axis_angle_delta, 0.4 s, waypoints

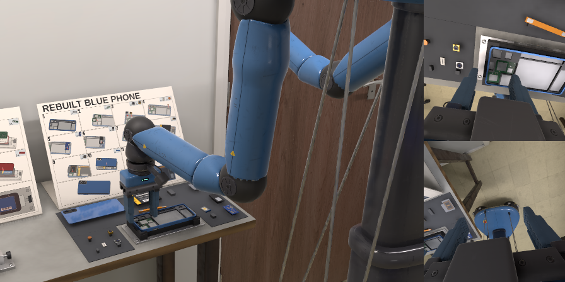R 634 -68 255, 0 0 -100, 0 -100 0, 94. L 384 366 59, 0 0 -100, 16 -99 0, 54. Base. Camera -828 669 764, 86 -35 -37, -36 -93 3

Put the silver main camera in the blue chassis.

right position: 0.0 0.0 0.0
left position: -1.0 6.0 -0.9; rotation: 0.10 0.04 0.99 0.5; gripper: 2.4
base: 0.0 0.0 0.0
